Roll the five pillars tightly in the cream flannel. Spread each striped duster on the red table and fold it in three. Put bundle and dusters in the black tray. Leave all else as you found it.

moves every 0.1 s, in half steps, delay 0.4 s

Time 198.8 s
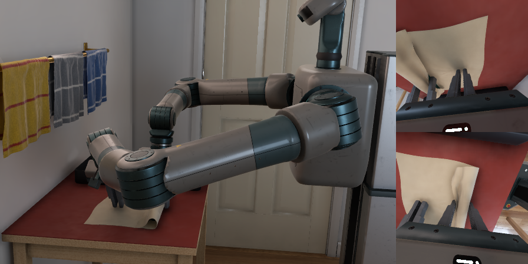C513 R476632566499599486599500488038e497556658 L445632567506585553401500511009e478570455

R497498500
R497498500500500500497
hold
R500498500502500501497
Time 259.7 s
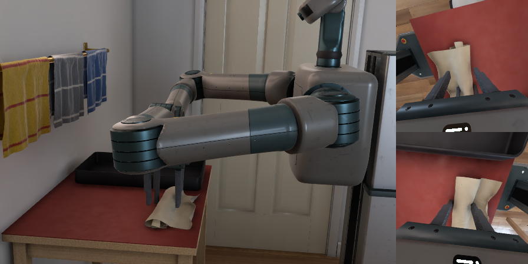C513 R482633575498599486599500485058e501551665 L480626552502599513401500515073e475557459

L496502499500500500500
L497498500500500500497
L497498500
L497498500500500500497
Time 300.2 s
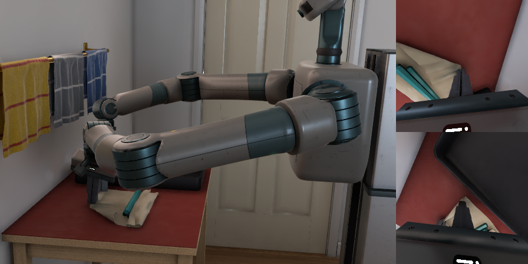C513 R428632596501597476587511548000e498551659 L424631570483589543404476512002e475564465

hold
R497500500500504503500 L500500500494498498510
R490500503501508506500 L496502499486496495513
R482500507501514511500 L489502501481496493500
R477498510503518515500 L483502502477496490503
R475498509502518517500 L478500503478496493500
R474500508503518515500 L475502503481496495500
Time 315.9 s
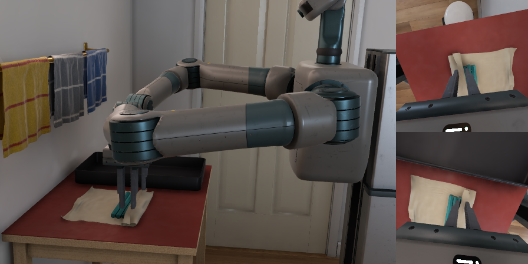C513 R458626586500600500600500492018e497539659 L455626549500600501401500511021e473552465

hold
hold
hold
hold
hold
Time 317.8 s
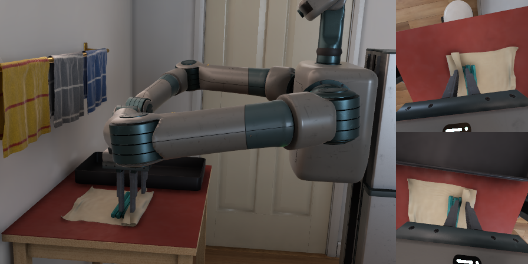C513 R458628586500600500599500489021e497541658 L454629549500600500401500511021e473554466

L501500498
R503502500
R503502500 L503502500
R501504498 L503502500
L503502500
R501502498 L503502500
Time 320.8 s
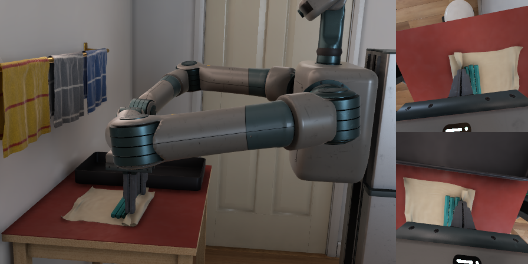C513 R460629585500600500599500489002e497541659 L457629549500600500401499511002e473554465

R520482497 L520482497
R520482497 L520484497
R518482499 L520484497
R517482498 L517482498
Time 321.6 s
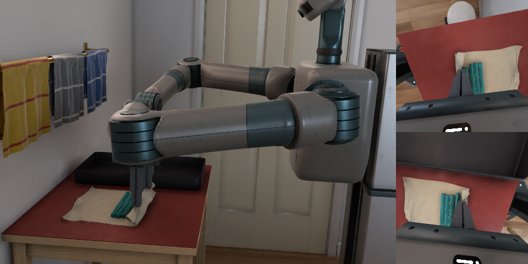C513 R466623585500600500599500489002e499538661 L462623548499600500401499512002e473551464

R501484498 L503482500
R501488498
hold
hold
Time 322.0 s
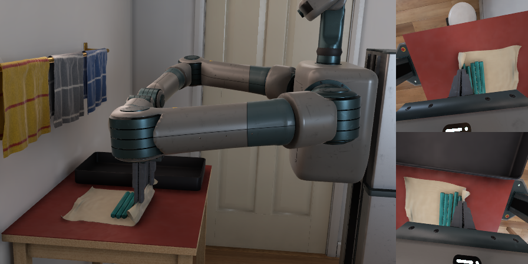C513 R467620585500600500599500489002e499537662 L463620548499600500401499511002e473550464

hold
hold
hold
hold
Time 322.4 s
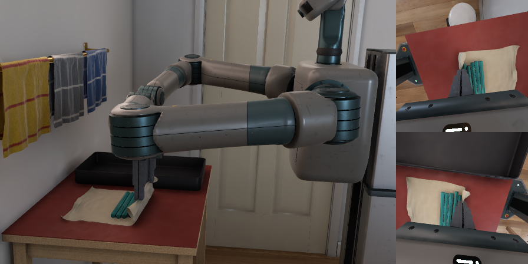C513 R467619584500600500599500489002e499536662 L463619548500600500401499511002e473549464

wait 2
R503496500 L501496498
R503494500 L501492498
R503490500 L503490500
R503488500 L503486500
R503486500 L503486500
R502484501 L502484501
R500484500 L500484500
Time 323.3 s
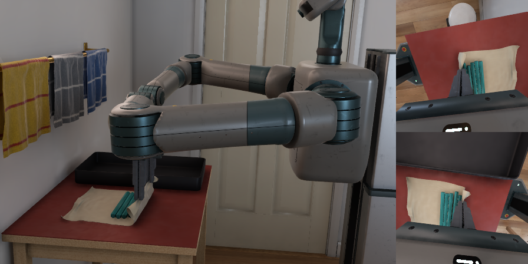C513 R467618584500600500599500489002e499535662 L463618548499600500401499511002e473548464

R500484500 L500484500
R500488500 L500486500
R501490498 L500490500
hold
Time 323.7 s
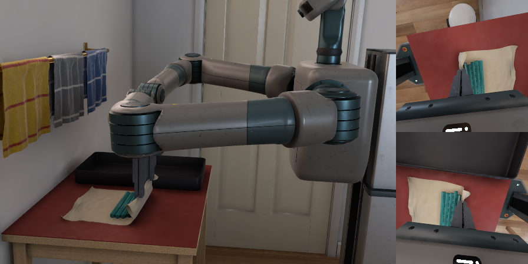C513 R467616584500600500599500489002e499535662 L463616548499600500401499511002e473548464

hold
hold
hold
hold
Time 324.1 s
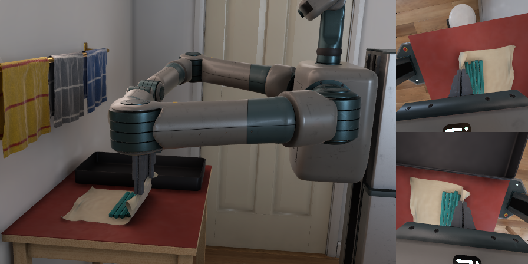C513 R467614585500600500599500489002e499534662 L463614548500600500401500511002e473546464

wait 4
R497496500 L497496500
R492496501 L493496499
R486494502 L486494502
R482494501 L482494501
R479494501 L478494503
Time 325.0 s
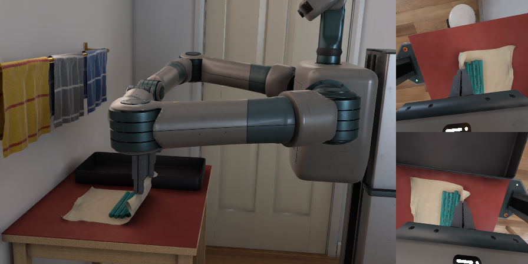C513 R466614584500600500599500489002e499533662 L463614548500600500401499511002e473546464

R478496503e496494492 L476496502
R478496503e496494492 L478496503
R478498503e495500491 L478498503
R483498502 L482498501
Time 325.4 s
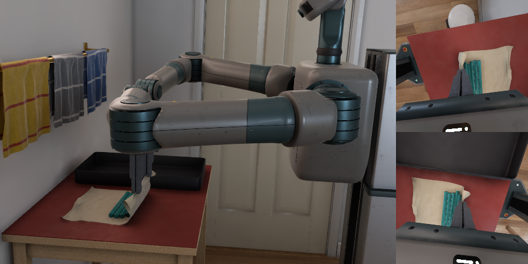C513 R464614585500600500599500489002e499533661 L460614548500600500401500511002e473546464

R489500501 L486498502
R493498499
L497498500
hold
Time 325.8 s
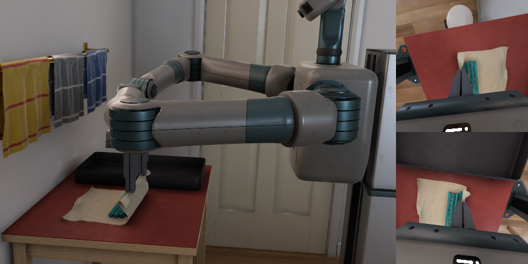C513 R460613585500600500599500489002e498532660 L456613549500600500401500511002e472546465

hold
hold
hold
hold
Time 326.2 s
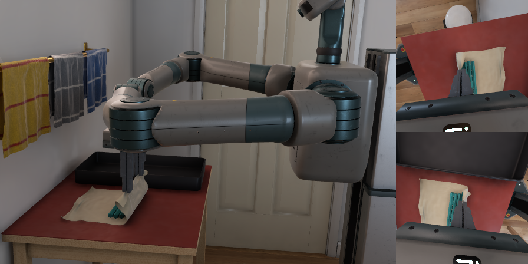C513 R458613585500600500599500489002e498533660 L454613549500600500401500511002e472546466

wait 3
R497498500 L497498500
R494498501 L494498501
R489500501 L489498501
R483500502 L483498502
R480500503 L480500503
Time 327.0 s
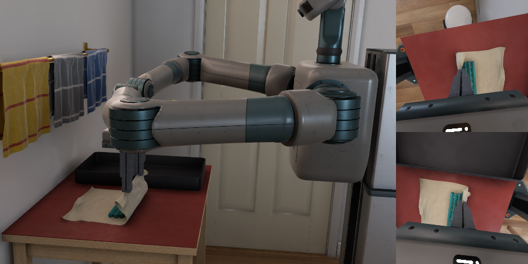C513 R458613585500600500599500489002e498533660 L454614549500600500401499511002e472546466

R480502503 L479502501
R480502503 L479502501
R480504503 L480502503
R484502501 L483502502
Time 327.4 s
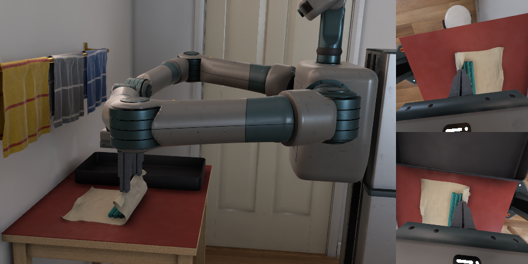C513 R456614586500600500599500489002e498533659 L452614549500600500401500511002e472546467

R489502501 L489502501
hold
hold
L500498500
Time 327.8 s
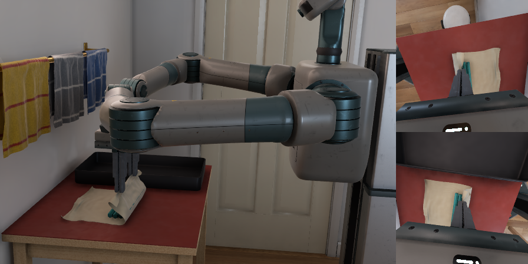C513 R452614586500600500599500489002e497534658 L448614550500600500401500511002e472546468

R501498498
hold
hold
hold
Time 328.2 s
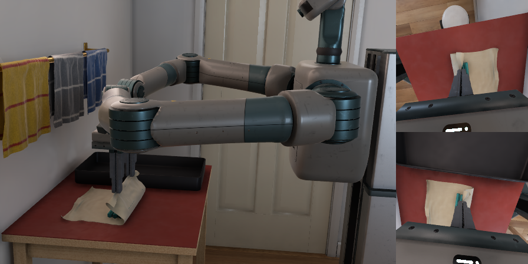C513 R451615586500600500599500489002e497534657 L447615550500600500401500511002e472547468

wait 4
R506496499 L506496499
R511496499 L511496499
R517494498 L517494498
R521494499 L521494496
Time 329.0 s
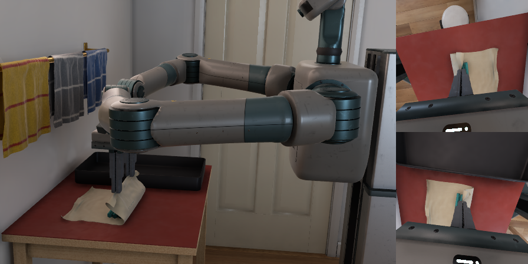C513 R451615586500600500599500489002e497534657 L447615550500600500401499511002e472547468

R522492497 L524492496e501494496
R524492498 L525492497e501494496
R525492497 L525492497e501494496
R525492497 L525492497
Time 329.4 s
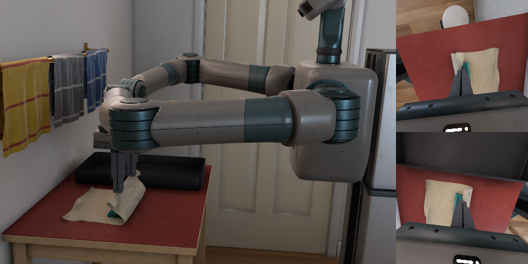C513 R453614586500600500599500489002e497534658 L448614550499600500401499511002e472546468

R524492498 L522492497
R522492497 L522492497
R522492497 L524492498
R524490496 L525490497
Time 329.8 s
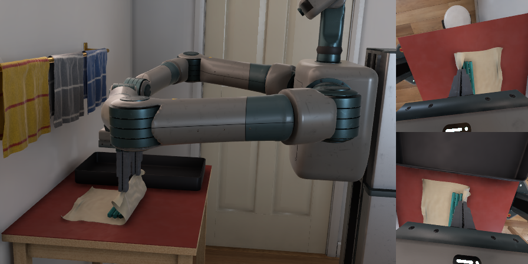C513 R456613586500600500599500489002e498533659 L452613549499600500401499511002e472545467

R522488497 L522488497
R520486497 L520486497
R514486498 L514486498
R510486500 L511488499
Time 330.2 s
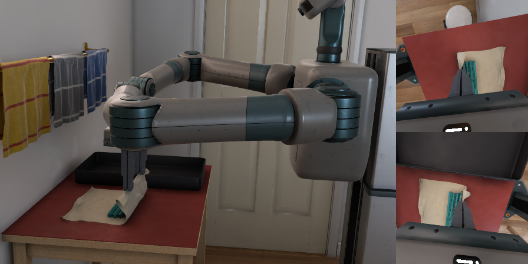C513 R460612585500600500599500489002e498532660 L456612549499600500401499512002e472545465

hold
R506494499
hold
hold
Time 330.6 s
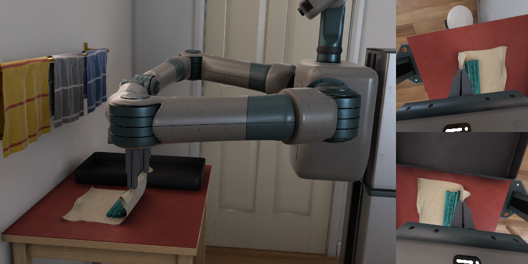C513 R463610585500600500599500489002e499531661 L458610549499600500401499512002e472544465

hold
hold
hold
hold
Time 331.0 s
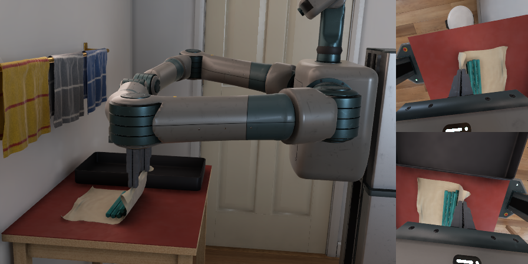C513 R463610585500600500599500489002e499531661 L459610549500600500401499511002e472543465

hold
hold
hold
R506500499 L506498499
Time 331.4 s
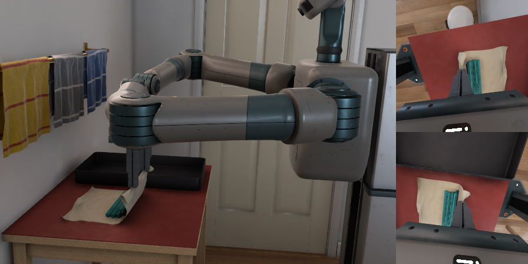C513 R463610585500600500599500489002e499531661 L459610549500600500401499511002e472543465

R511502499 L511500499
R517504498 L517504498
R521506499 L522506497
R524506498 L525508497
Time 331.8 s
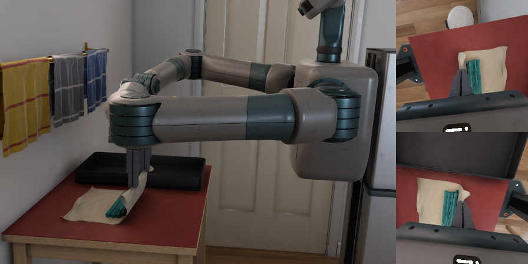C513 R463610585500600500599500489002e499531661 L459610549500600500401499511002e472543465

R525508497 L525508497
R525508497 L525508497
R525508497 L525508497
R525508497 L525508497
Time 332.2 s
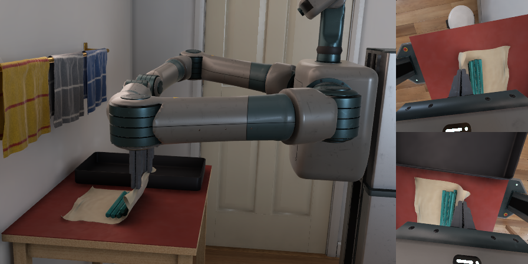C513 R466611585500600500599500489002e499531662 L461611548499600500401499512002e473544464

R525508497 L525508497
R526506495 L524506496
R525504497 L525504497
R526500495 L525500497
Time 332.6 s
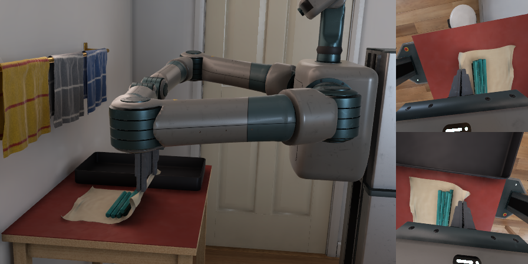C513 R469612584500600500599500489002e500532663 L465612548499600500401499511002e473545463

R528496496 L528496496
R528494496 L528494496
R527494498 L528494496
R525496497 L528496496
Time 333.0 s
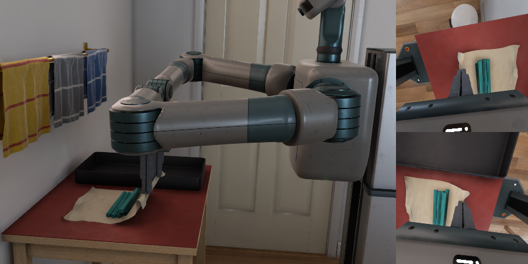C513 R473614584500600500599500489002e500533663 L469614547499600500401499511002e473546463

R525496497 L527496498
R522496497 L522496497
R518498499 L517498498
R511498499 L511498499
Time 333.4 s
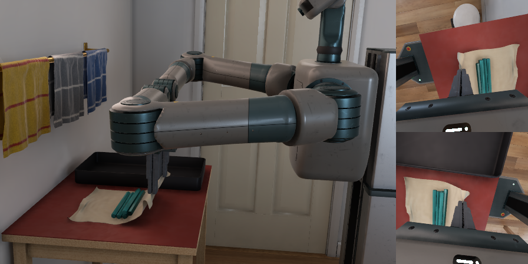C513 R478613583500600500599500489002e501533664 L473613547499600500401499511002e473546462

hold
R504498498
hold
R503498500
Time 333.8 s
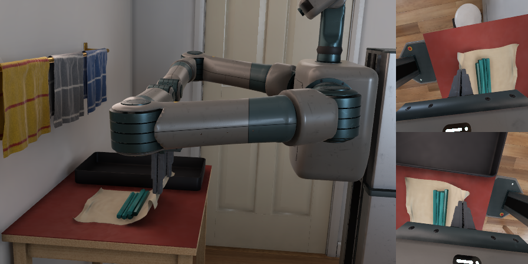C513 R481613583500600500599500489002e501533664 L476613547499600500401499511002e473546462

hold
hold
hold
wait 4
R498496499 L500496500
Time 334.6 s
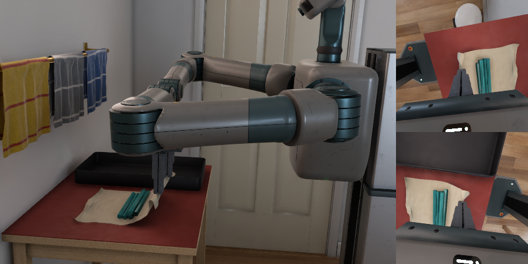C513 R481613583500600500599500489002e501533664 L477613547500600500401499511002e473546462

R494494501 L494492501
R489490501 L489488501
R486486502e500488497 L486486502
R483484502 L484486501
R482484501 L483484502
R482486501 L482484501
R482486501 L482486501
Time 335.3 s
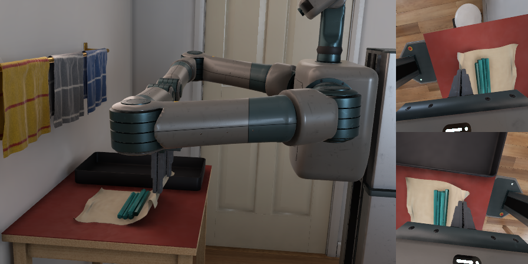C513 R480612583500600500599500489002e501533664 L476612547500600500401500512002e473546462

R480488503 L480488503
R480488503 L480488503
R480488503 L480488503
R480488503 L480488503
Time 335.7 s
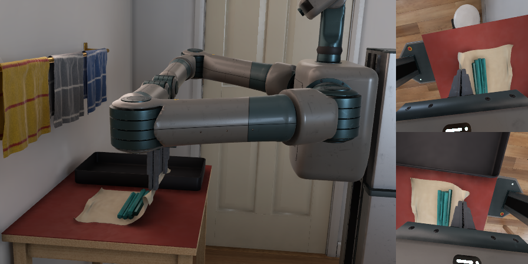C513 R476610583500600500599500489002e501530664 L472610547500600500401500512002e473544462

R479490501 L480490503
R479492501 L479492501
R479492501 L479492501
R478492503 L479492501
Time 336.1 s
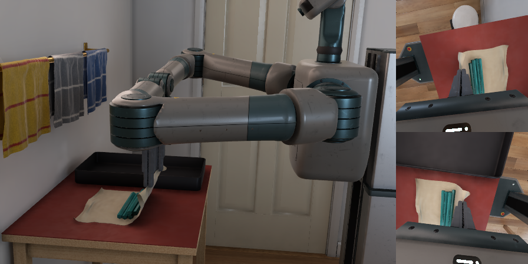C513 R473608584500600500599500489002e501530663 L469608548500600500401500511002e473543463

R478492503 L479492501
R478492503 L479494501e498492506
R479494501 L479494501
R479494501 L479494501
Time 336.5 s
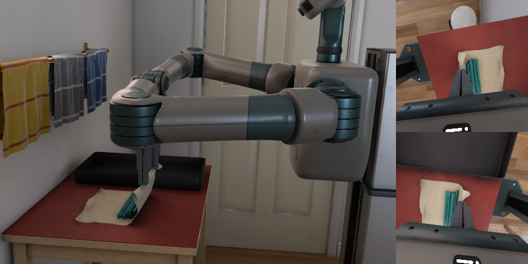C513 R469607584500600500599500489002e500529663 L465607548500600500401500512002e473543463

R482496501 L483496502
R486496502 L488496503
hold
hold
